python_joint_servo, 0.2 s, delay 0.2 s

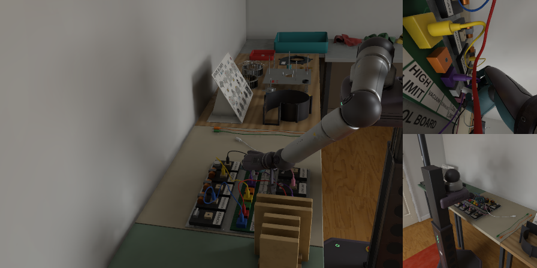R joints -78 99 -40 98 -46 19 108, 462 71 49, 8 -72 -69, 99 0 11, 3, tips 17 31 107, 20 54 110, 7 45 65, -10 43 57, -21 41 52. Torso joints 863. Base. Camera 279 1360 885, 25 -85 -46, -97 -25 -6
arm.servo_j([-1.367, 1.723, -0.702, 1.709, -0.800, 0.323, 1.881])
arm.gripper.move(0.003)
arm.move_thumb(0.017, 0.031, 0.107)
arm.move_index(0.020, 0.054, 0.110)
arm.move_middle(0.007, 0.045, 0.065)
arm.move_ring(-0.010, 0.043, 0.057)
arm.move_little(-0.021, 0.041, 0.052)
torso.move(0.863)
base.move(0.000, 0.000, 0.000)

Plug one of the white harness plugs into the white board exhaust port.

arm.servo_j([-1.355, 1.703, -0.687, 1.687, -0.796, 0.358, 1.856])
arm.gripper.move(0.000)
arm.move_thumb(0.018, 0.036, 0.103)
arm.move_index(0.021, 0.042, 0.103)
arm.move_middle(0.007, 0.045, 0.064)
arm.move_ring(-0.010, 0.043, 0.056)
arm.move_little(-0.022, 0.042, 0.052)
